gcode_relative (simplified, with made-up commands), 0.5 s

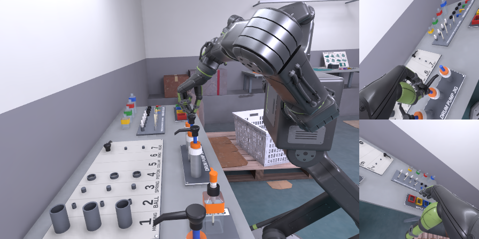R 328 -345 334, 0 0 -100, 100 0 0, 96, tips 15 -12 123, 21 106 124, 4 106 125, -13 107 122, -28 104 102. L 387 108 203, -5 2 -100, -97 22 5, 0, tips 15 -39 123, 23 -54 125, 6 -55 125, -10 -40 66, -21 -40 59. Base. Camera 281 833 413, 20 -93 -31, -98 -19 -4

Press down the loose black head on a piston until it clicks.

T2 G91 G1 X-0.2 Y0.4 Z-8.5 A-0.7 B0.0 C0.0 S2.5
T2 M100 (thumb) 0.1 2.6 1.2
T2 M100 (index) 1.0 -1.8 0.0
T2 M100 (middle) 0.0 -1.2 0.5
T2 M100 (ring) 0.0 0.0 0.9
T2 M100 (little) -0.2 1.0 0.6
